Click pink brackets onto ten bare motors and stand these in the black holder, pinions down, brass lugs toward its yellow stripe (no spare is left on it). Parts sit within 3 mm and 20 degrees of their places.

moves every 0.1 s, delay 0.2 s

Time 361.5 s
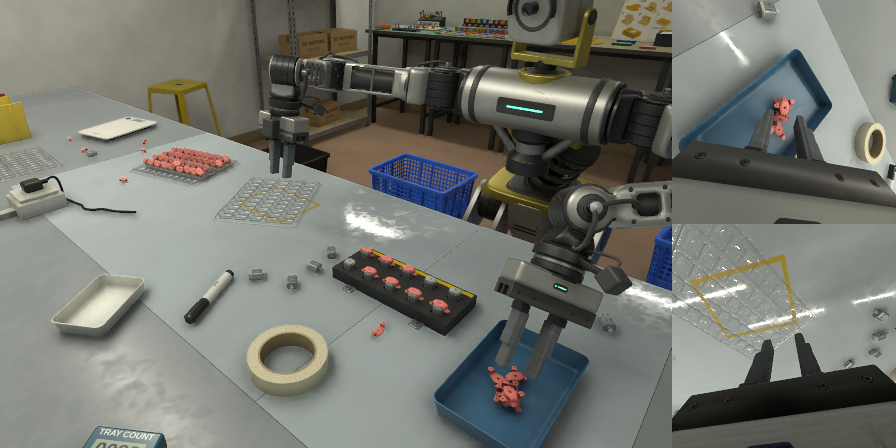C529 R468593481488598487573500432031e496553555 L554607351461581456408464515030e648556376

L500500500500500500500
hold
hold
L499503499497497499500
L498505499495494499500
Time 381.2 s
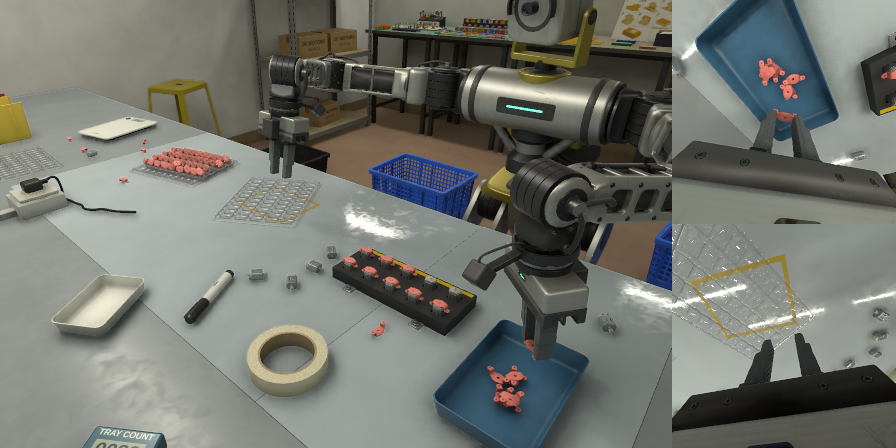C529 R468593481488598487573500432031e496554555 L562602356513599501494500600023e622557380

L498500504500507501500
L496500509500516502500
L492500516500530503500
L488500522500542504500
L486499526500549505500
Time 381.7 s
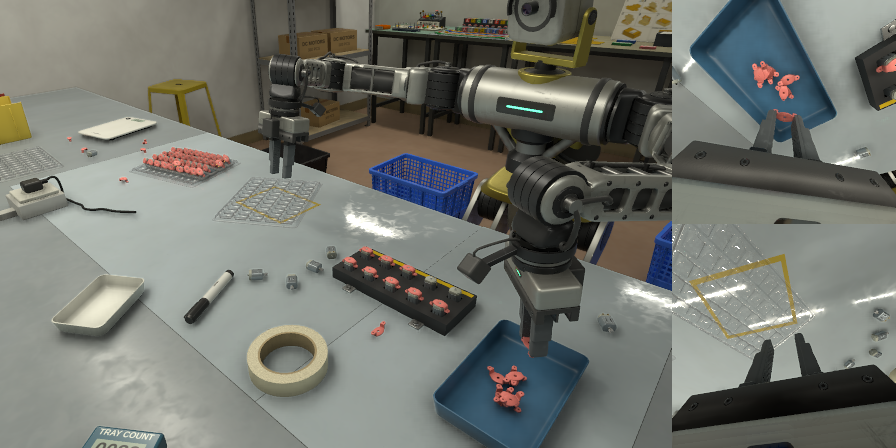C529 R468593481488598487573500432031e496554555 L560602359510599498518500598023e623557380

L486499527499552504500e505499498
L486500528498553503500e503498499
L485499529496554502500e501499499
L485499528495554502500e499499500
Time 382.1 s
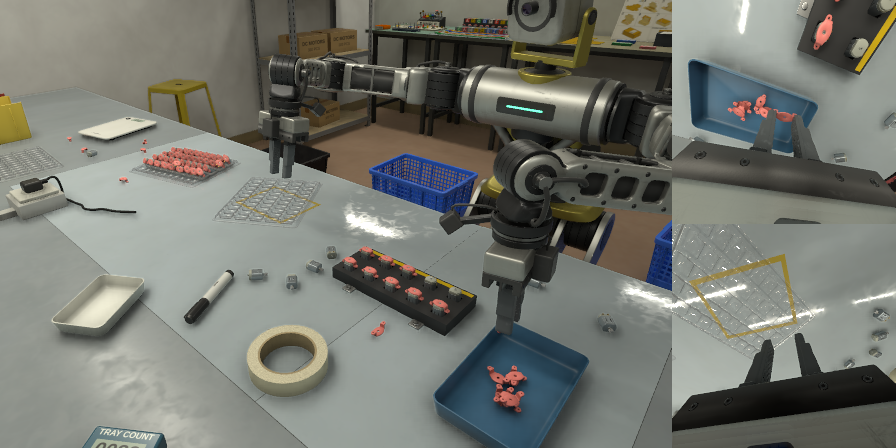C529 R468593481488598487573500432031e496554555 L555602369502600492574504567023e625557379

L485499528493553501500
L485500528492553500500
L486500528491552499500
L488503524491545498500
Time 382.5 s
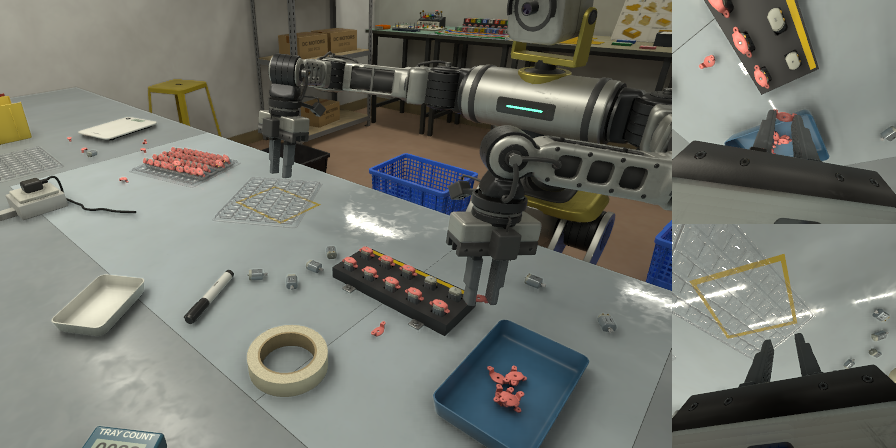C529 R468593481488598487573500432031e496553555 L549601381491599486599508494023e624557380

L490507519492537499500e495499501
L493512512494524499500
L497513505497511500500
L499511502499504500500
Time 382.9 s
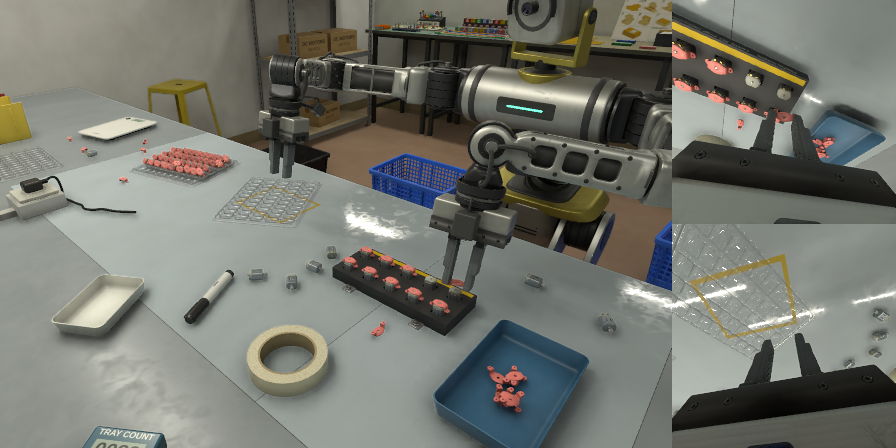C529 R468593481488598487573500432031e496553555 L544603391483597482577502436023e622557380

L500507500
L500503500
hold
hold
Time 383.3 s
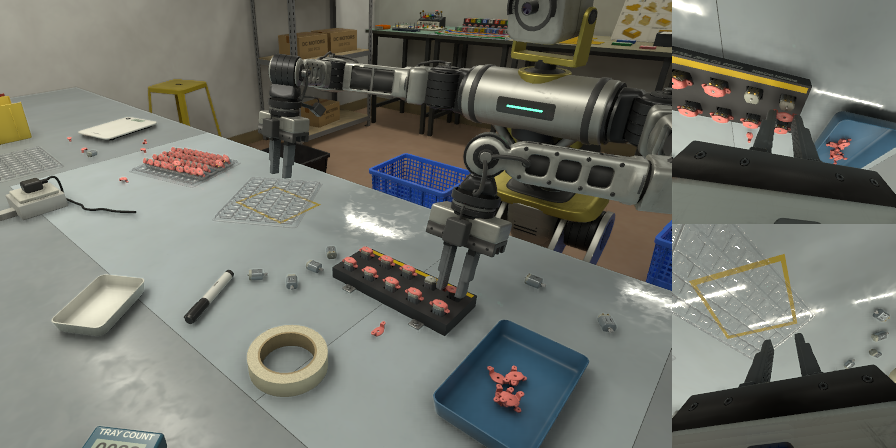C529 R468593481488598487573500432031e496553555 L543607392482597481573500432023e622559380

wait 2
L501500500
L502500501501500499500
L503500503
L503500505
L504501504
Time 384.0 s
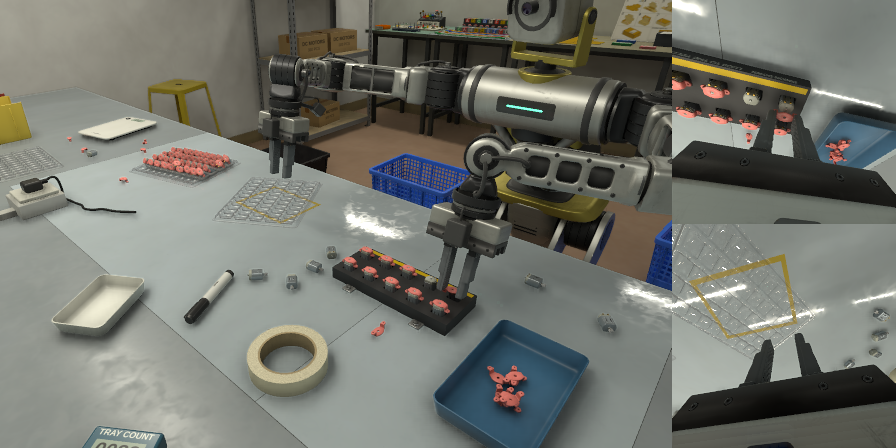C529 R468593481488598487573500432031e496553555 L544607392483597482573500432023e622559380

L503502503
L502503502
L500504501
L500504500
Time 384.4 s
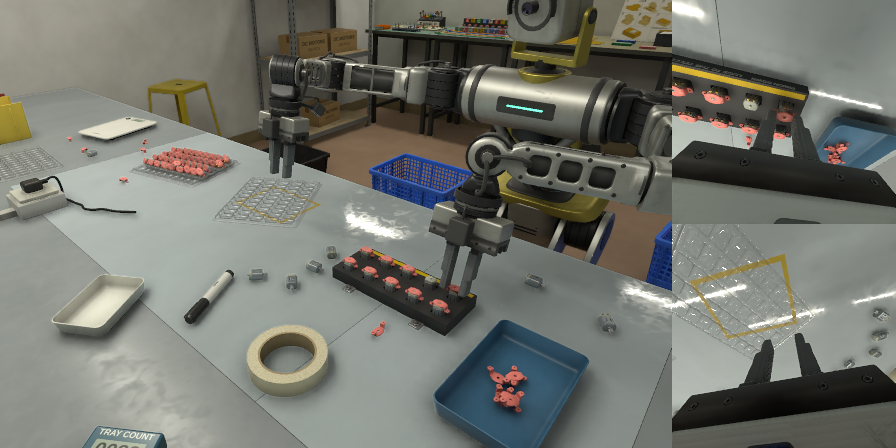C529 R468593481488598487573500432031e496553555 L545608394483597482573500432023e622560380

hold
L500504500
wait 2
L500506500
L499508499
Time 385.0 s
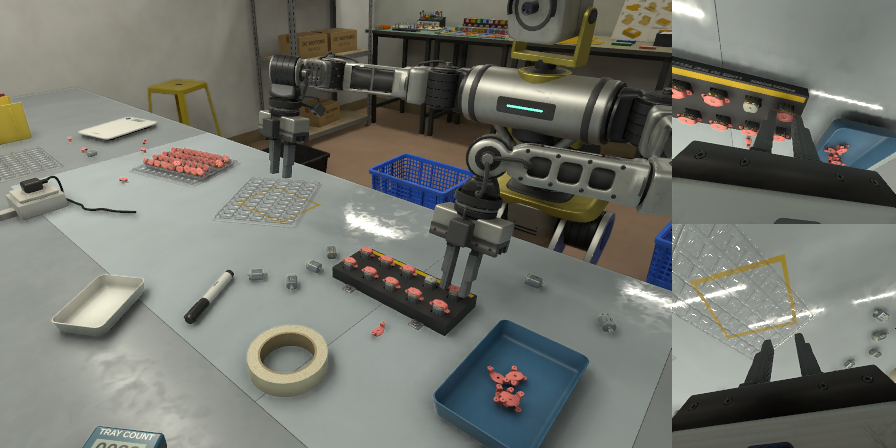C529 R468593481488598487573500432031e496553555 L545608394483597482573500432023e623560380

L499512499
L499516499
L499518498
L499520498
L499520498
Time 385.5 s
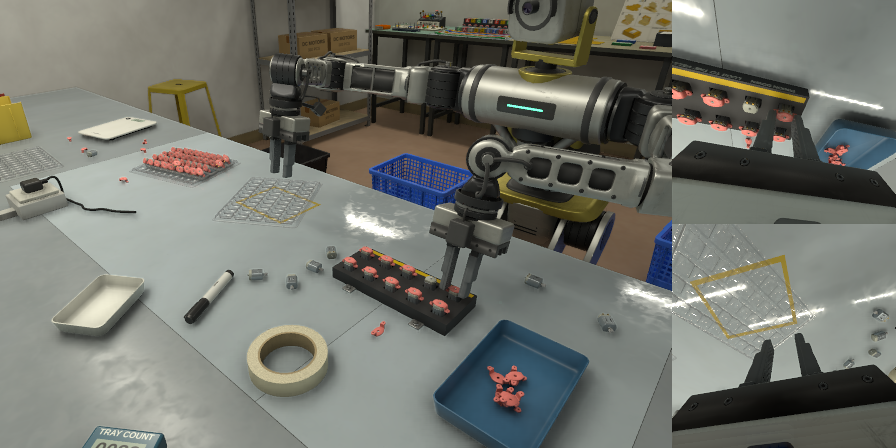C529 R468592481488598487573500432031e496553555 L545609394482597481573500432023e623560380

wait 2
L499518499
L499515499
L500510499
L500505500
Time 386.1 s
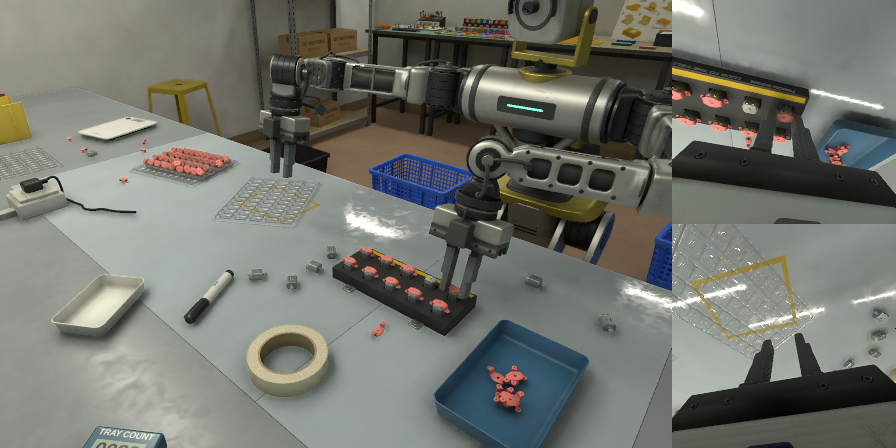C529 R468593481488598487573500432031e496553555 L545609394482597481573500432023e623560380

L500500500
L500496500
L500494500
L500495500
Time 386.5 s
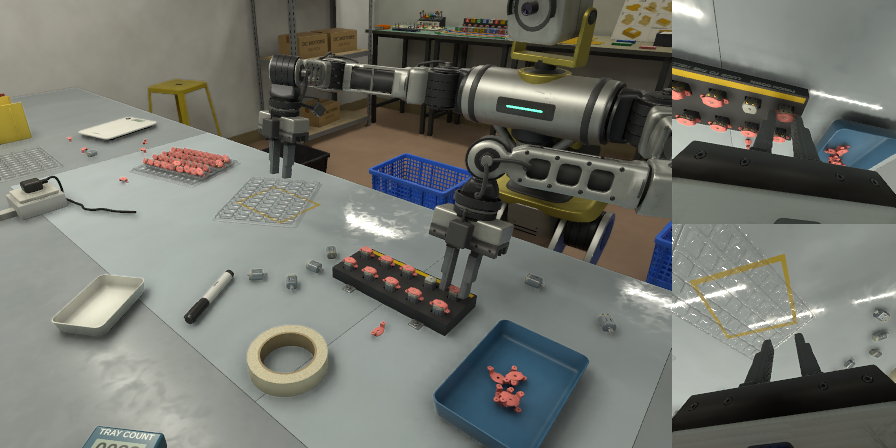C529 R468593481488598487573500432031e496554555 L545608394483597482573500432023e622560380

hold
hold
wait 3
L500502501
L500503501
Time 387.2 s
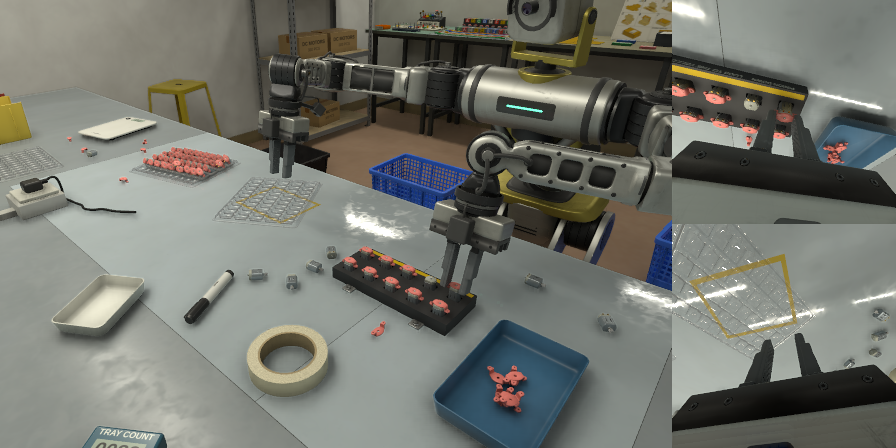C529 R468593481488598487573500432031e496553555 L545607394483597482573500432023e622560380

L500504500
L500504500
R500500500 L500503500
hold
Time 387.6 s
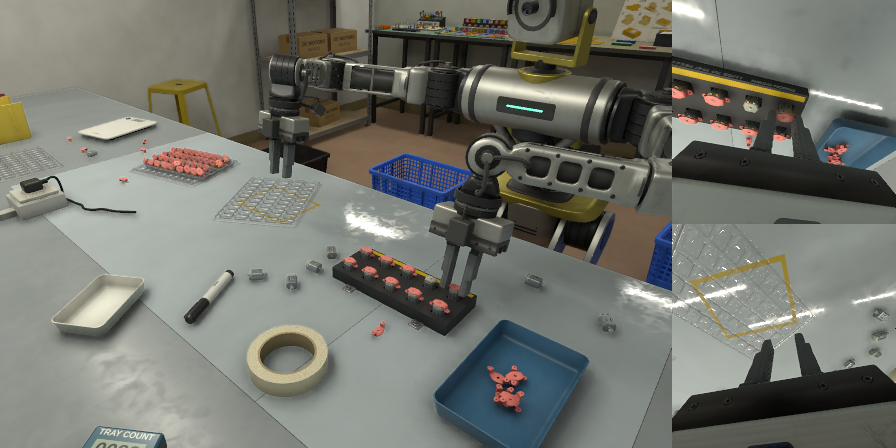C529 R468593481488598487573500432031e496553555 L545608394483597482573500432023e622560380

hold
L500500500500500500510
L500500500500500500508
hold
hold
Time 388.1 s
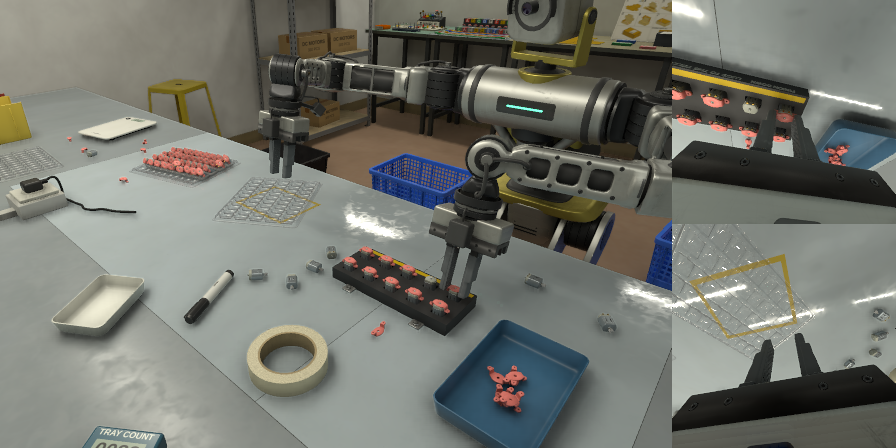C529 R468593481488598487573500432031e496553555 L545609394483597482573500432033e622560380

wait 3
L500498500
L500494499
L499488493501503498500
L497484484502507496500
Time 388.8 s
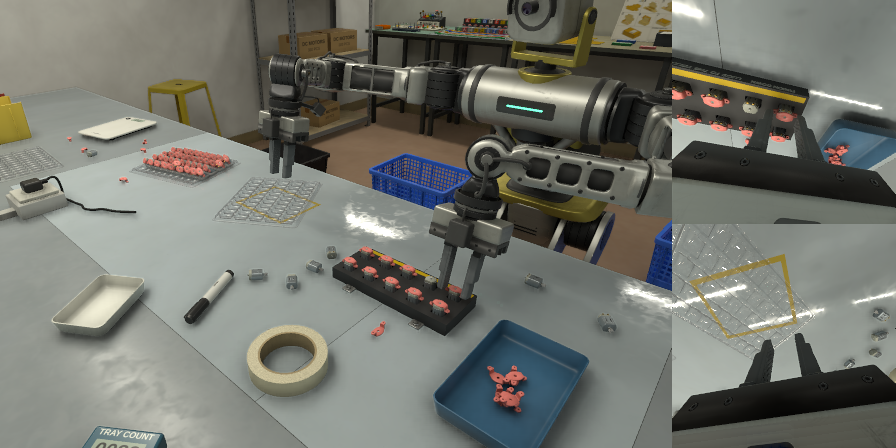C529 R468593481488598487573500432031e496553555 L545608394483597482573500432031e622560380

L494487468503515493500
L492494453505521490500
L492499449506523490500
L492500453506522492500
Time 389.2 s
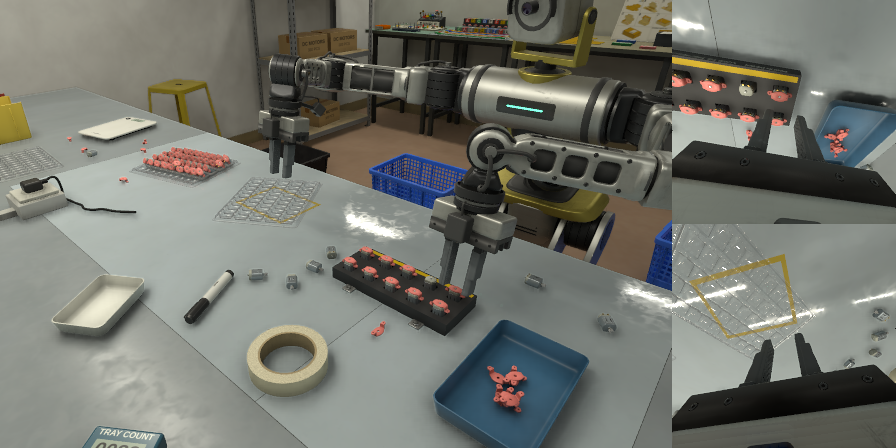C529 R468593481488598487573500432031e496553555 L543603384488599488562497421031e620557381

L493500460505519493500
L494501469504515495500
L496501480502510497500
L499500491500505499500
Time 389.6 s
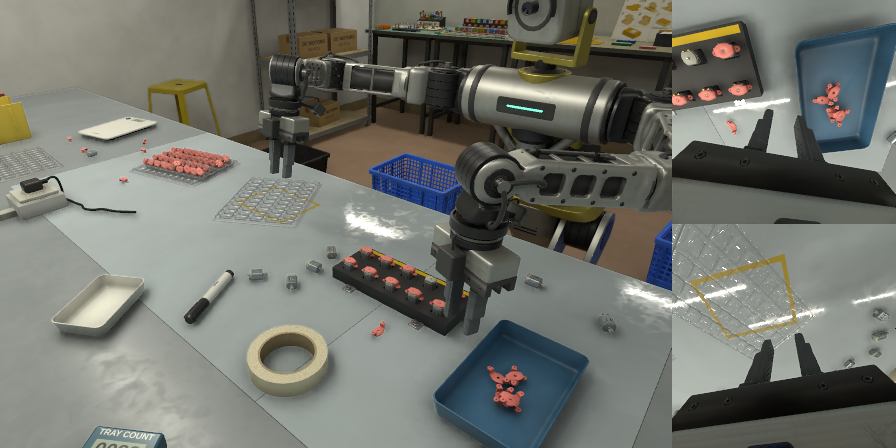C529 R468593481488598487573500432031e496553555 L540602365498600499536500407031e609555386

L500500498
hold
hold
hold
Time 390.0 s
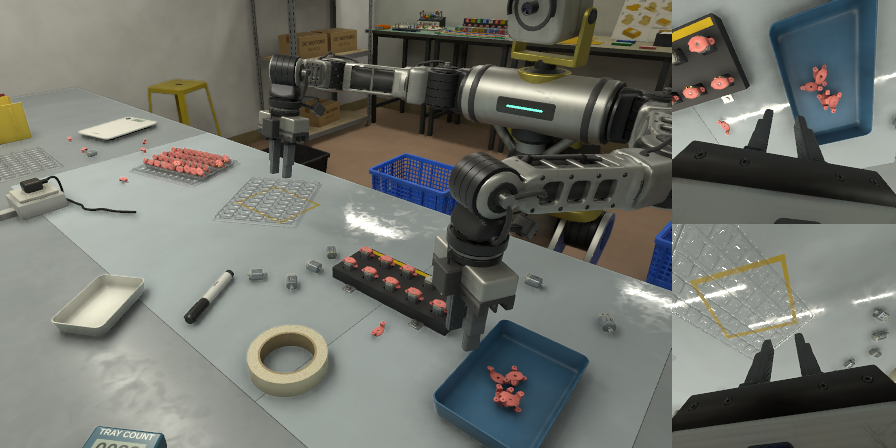C529 R468593481488598487573500432031e496553555 L540603362500600500529500404031e607555387

L502501497498493499511
L504501494495484499500e505496498
L507502490490470499500
L511502487486458500500
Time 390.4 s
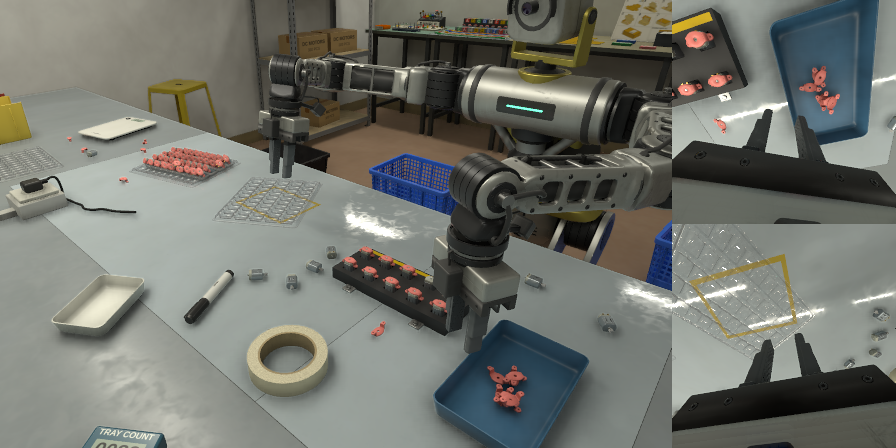C529 R468593481488598487573500432031e496554555 L540603360501600497540497408042e607555387

L513502485484452503500
L513503483482450506500
L513503483481449508500e508500496
L513504484481450511500e506501496
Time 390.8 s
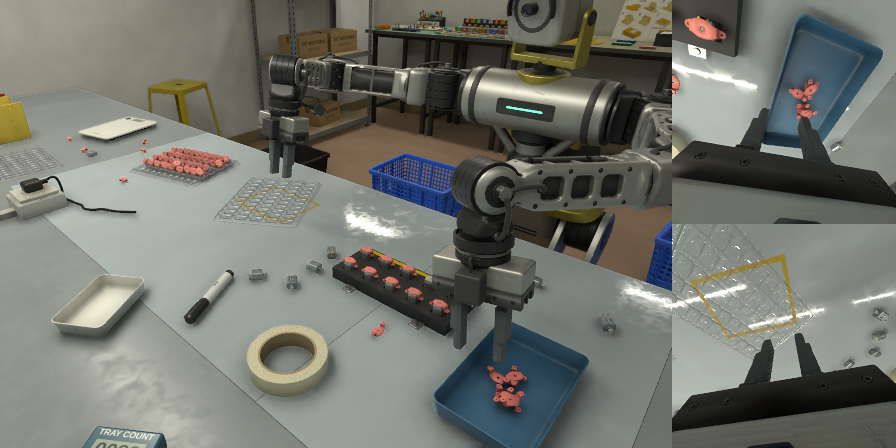C529 R468593481488598487573500432031e496554555 L546604354506597476588483455042e612555384

L512504484481455513500e506503496
L511505486482461513500e506504498
Re500502500 L508505491487473510500
L504504495493485506500
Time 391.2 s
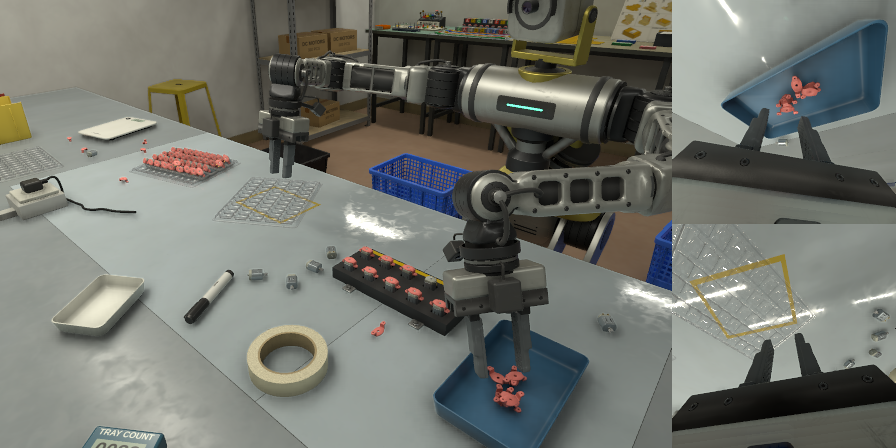C529 R468593481488598487573500432031e496553555 L551606347513589456597497522042e615555383

L502501498497493503500
hold
hold
hold
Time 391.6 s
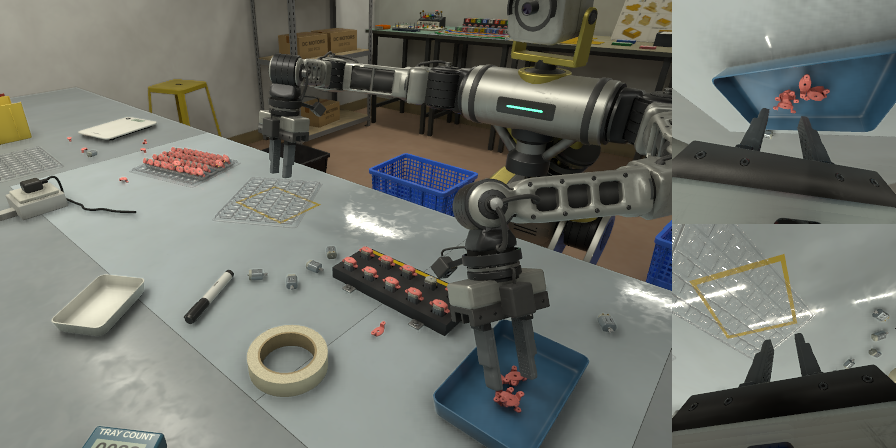C529 R468593481488598487573500432031e496553555 L552607346515587452593504536042e615556383

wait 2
L500503499
L500506498500501501500
L501510497
L501511497
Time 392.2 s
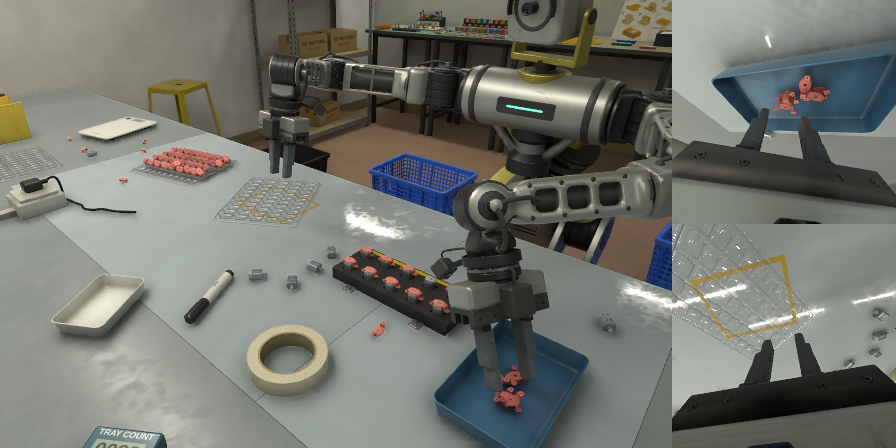C529 R468593481488598487573500432031e496553555 L552608346514587452593505536042e615556383

L501510497
L500507498
hold
L500501500
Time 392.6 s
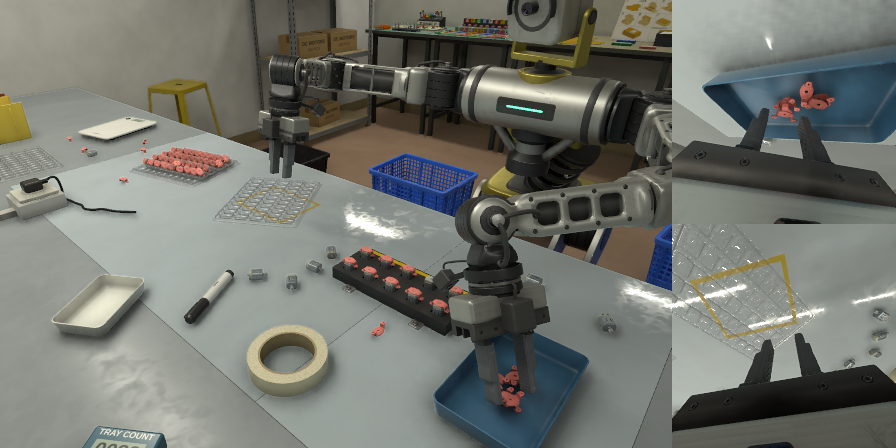C529 R468593481488598487573500432031e496553555 L552612345514587452593505535042e616558383

L500500500500500500460
L500500500500500500460
L500500500500500500490
L500500500500500500490
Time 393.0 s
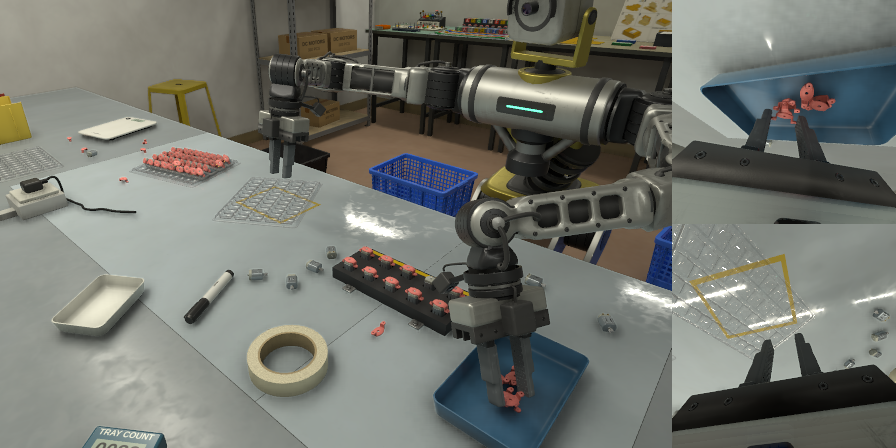C529 R468593481488598487573500432031e496553555 L552612345514587452593505535034e616559383

L500500500500500500490
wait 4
L500499500
L500497500
L500494500
L501492500
L502488500502500501500
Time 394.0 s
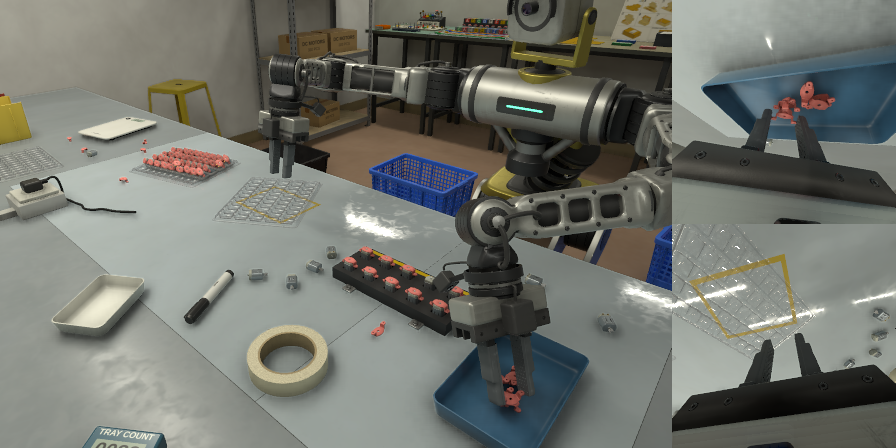C529 R468593481488598487573500432031e496553555 L552611345514587452593505535034e616558383

L504486501506500501500
L509485503512500502500
L513485503516500503500
L511488502515501503500
